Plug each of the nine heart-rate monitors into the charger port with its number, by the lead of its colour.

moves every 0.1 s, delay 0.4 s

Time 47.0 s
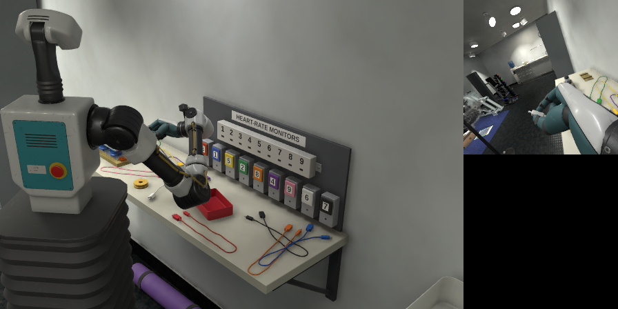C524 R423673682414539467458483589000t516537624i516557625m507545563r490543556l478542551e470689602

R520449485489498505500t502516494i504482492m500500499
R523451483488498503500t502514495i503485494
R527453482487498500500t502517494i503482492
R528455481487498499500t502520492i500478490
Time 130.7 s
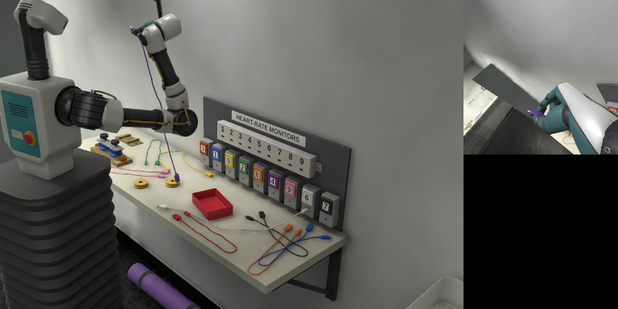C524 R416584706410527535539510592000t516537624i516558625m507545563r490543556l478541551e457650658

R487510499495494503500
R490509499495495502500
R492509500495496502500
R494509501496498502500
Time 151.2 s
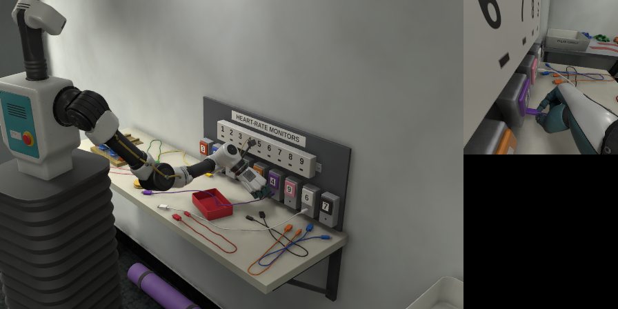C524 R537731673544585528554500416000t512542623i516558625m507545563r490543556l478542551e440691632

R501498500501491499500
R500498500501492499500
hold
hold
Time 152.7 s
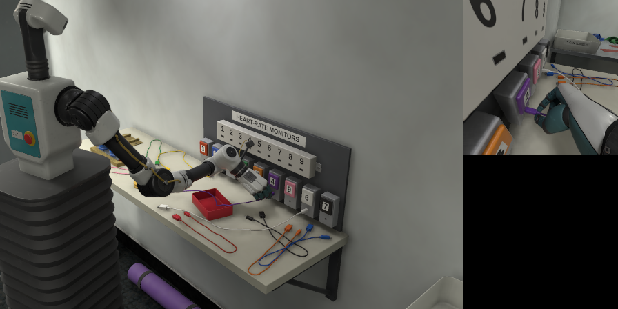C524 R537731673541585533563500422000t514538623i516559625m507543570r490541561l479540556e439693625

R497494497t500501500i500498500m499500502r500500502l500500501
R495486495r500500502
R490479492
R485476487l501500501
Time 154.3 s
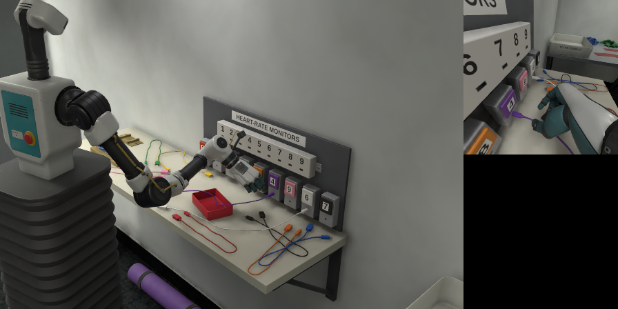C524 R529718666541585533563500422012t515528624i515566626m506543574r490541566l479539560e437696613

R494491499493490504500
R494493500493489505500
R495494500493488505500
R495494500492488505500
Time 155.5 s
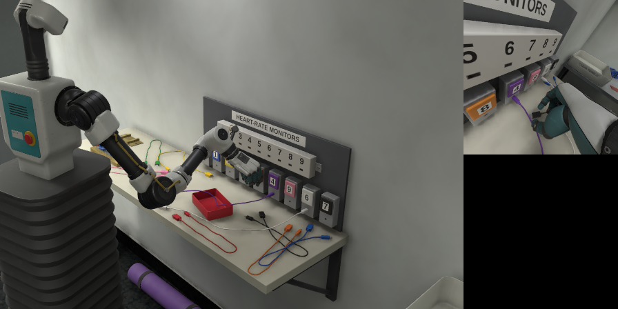C524 R522713665516596522589496454013t515527624i515566626m506543574r490541566l479539560e442693607

R495496502493482506500
R495496502493482505500
R495497502493482505500
R495498502494482505500
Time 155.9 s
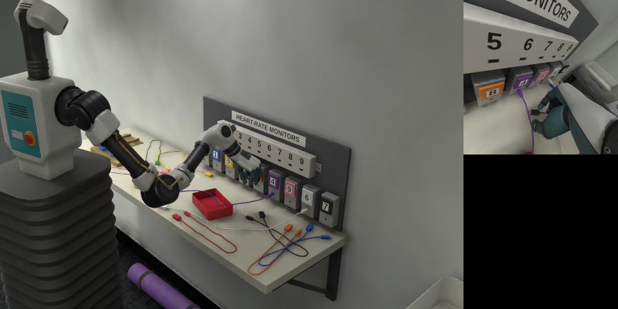C524 R520712665503599512597500477013t515527624i515566626m506543574r490541566l479539560e445691606

R495497502494482505500
R494497502494482505500
R494497502494482504500
R495498502495482504500
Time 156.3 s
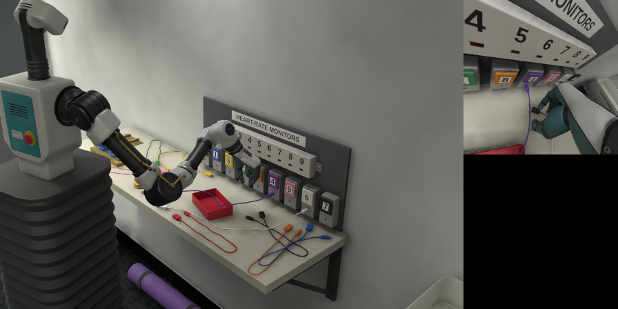C524 R518711665493600502600507502013t515527624i515566626m506543574r490541566l479539560e448688605

R495499503496481504500
R495499503496481504500
R494498502496481504500
R494497502496481504500
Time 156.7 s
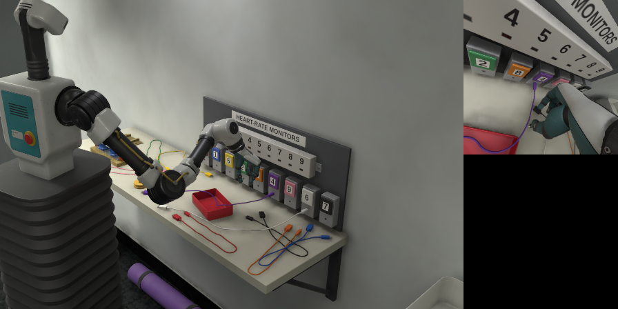C524 R516711666488599491595514526013t515527624i515566626m506543574r490541566l479539560e450686604

R494498502497480503500
R494499502498481503500
R494499502498481502500
R495498502498482502500
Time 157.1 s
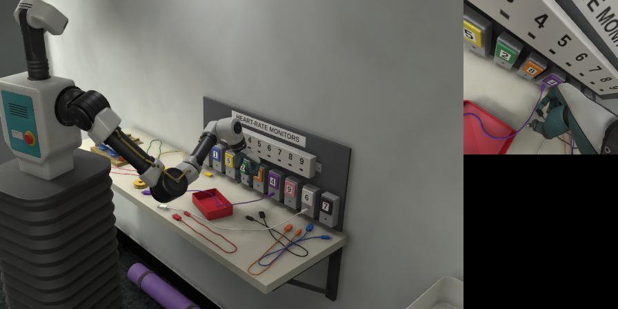C524 R515711666486597482584522549013t515527624i515566626m506543574r490541566l479539560e452684604

R495498501498485502500
R496498501499487502500
R496499501499488501500
R496499501500489501500
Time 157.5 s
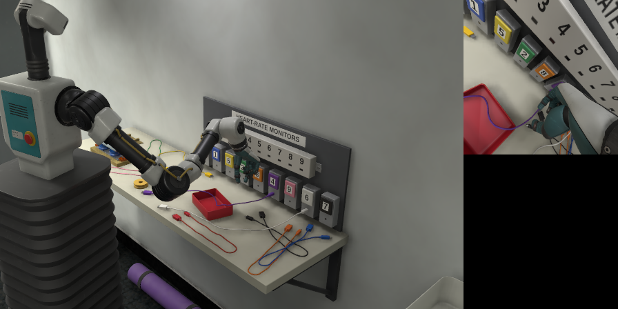C524 R513711667488596475567527569013t515527624i515566626m506543574r490541566l479539560e454683603

R496498501500493501500
R498498500
hold
hold
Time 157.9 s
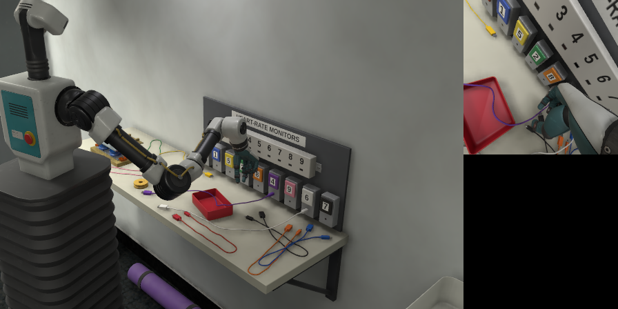C524 R512711667491595471553529580013t515527624i515566626m506543574r490541566l479539560e455681603

hold
R497498500500495500500
R496498501500489500500
R496498501500486500500
R496499501500486501500
R495499501500484501500
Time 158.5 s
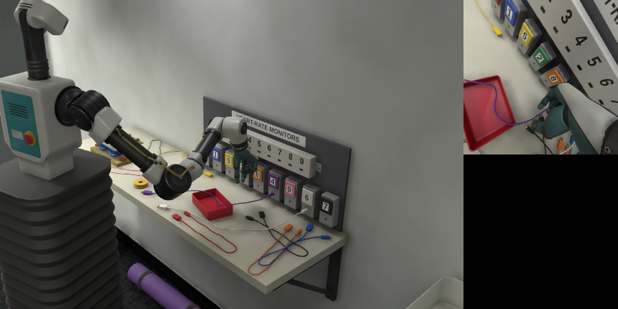C524 R511711667492595471549530582013t515527624i515566626m506543574r490541566l479539560e455681603

R494499502500482501500
R493498502501480501500
R493499501501480501500
R494499500502480500500
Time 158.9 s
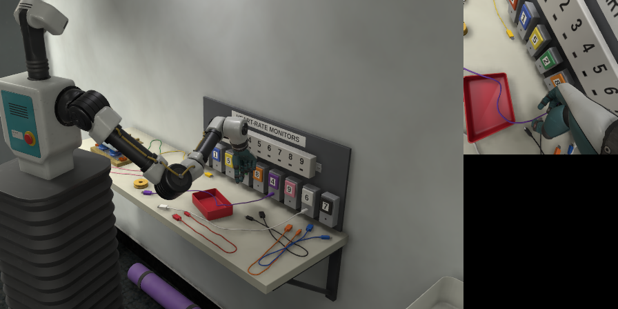C524 R510711667496595469535530589013t515527624i515566626m506543574r490541566l479539560e456680602

R494499500502480500500
R494498501502480500500
R494499501502480500500
R494499501503481500500
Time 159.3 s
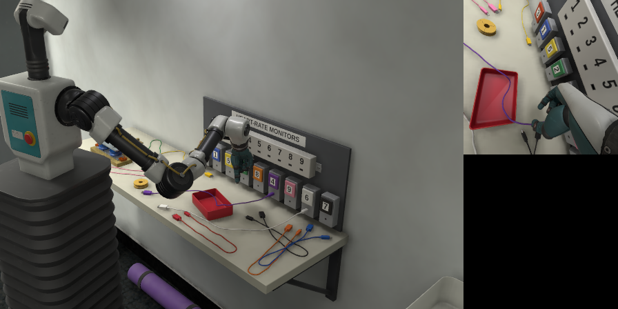C524 R509711668503595470510530595013t515527624i515566626m506543574r490541566l479539560e457679602

R494499500504481500500
R494499500504481499500
R494499500504480499500
R493499501504481499500
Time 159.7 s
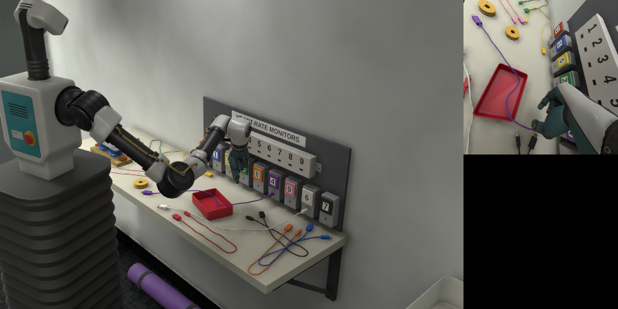C524 R507711668510596474486527595013t515527624i515566626m506543574r490541566l479539560e458678601

R494499501505481499500
R494500500506481499500
R495500499506481499500
R494500499506481499500
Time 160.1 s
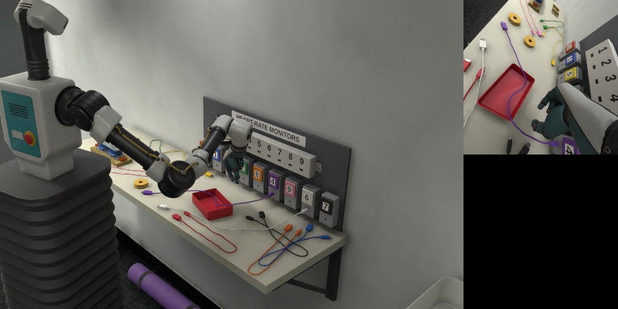C524 R505712669517597484458522588013t515527624i515566626m506543574r490541566l479539560e459676599

R494499500506481499500
R494499500507481499500
R495499500507482499500
R495500500508482499500
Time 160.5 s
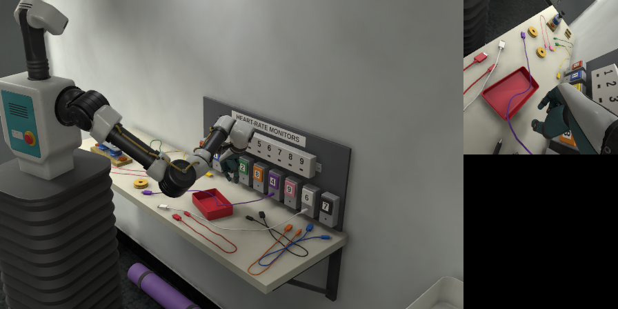C524 R504712670522598496436517575013t515527624i515566626m506543574r490541566l479539560e460674596

R494500500509482499500
R494500500509482498500
R494500500509483498500
R494500500510484498500
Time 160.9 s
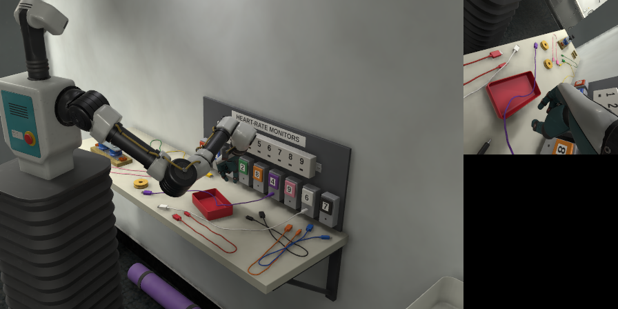C524 R502713670523597511419512557013t515527624i515566626m506543574r490541566l479539560e461673595

R495500499510485499500
R495499499508487499500
R496499500506490499500
hold
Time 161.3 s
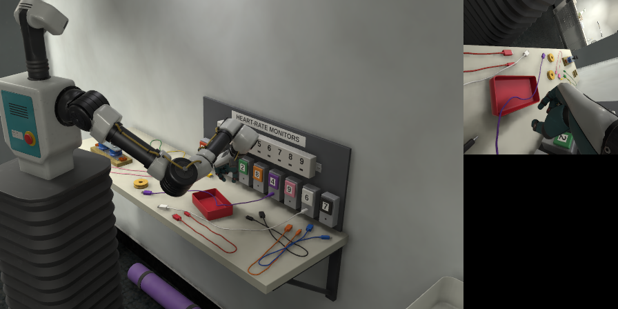C524 R500713671520594529407508537013t515527624i515566626m506543574r490541566l479539560e461671593

hold
R498498500500500500500
hold
hold
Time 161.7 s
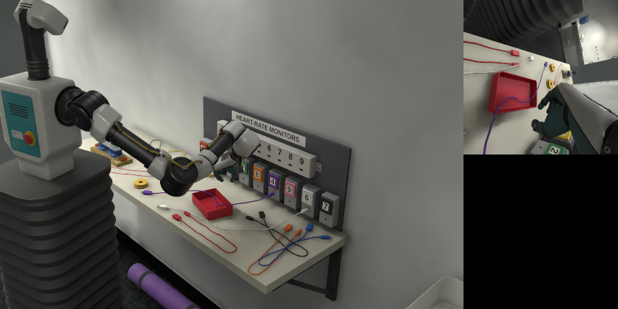C524 R498713671515590542403507522013t515527624i515566626m506543574r490541566l479539560e462670591

B501503502
B503511510
B506522521
B509535532
B511546541
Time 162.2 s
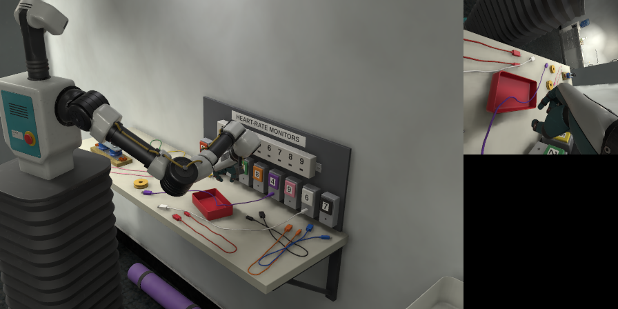C524 R498713671514589544402507519013t515527624i515566626m506543574r490541566l479539560e462670591

B513555549
B514562555
B514566558
B514567560
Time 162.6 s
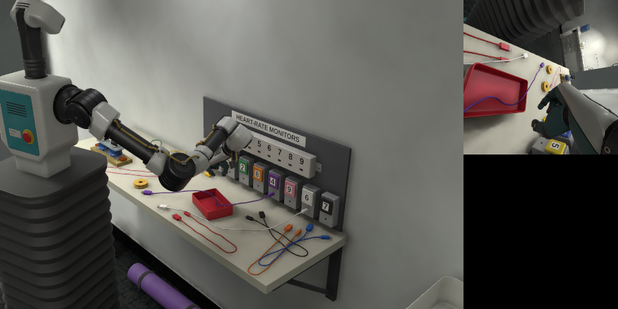C524 R488713687511589545401506513013t515527624i515566626m506543574r490541566l479539560e458670602

B514565559
B514562556
B513556551
B511549545
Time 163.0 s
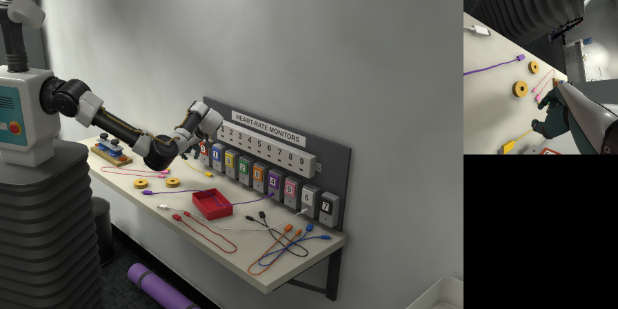C524 R456713726504589546400507497013t515527624i515566626m506543574r490541566l479539560e442670635

B509539536
B507528525
B504515514
hold
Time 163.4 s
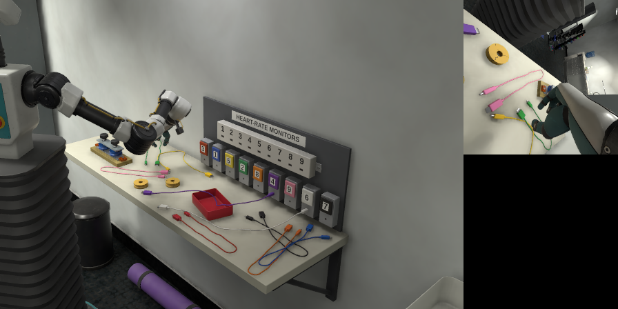C524 R421713758497589546402507481013t515527624i515566626m506543574r490541566l479539560e420670667

hold
hold
hold
hold
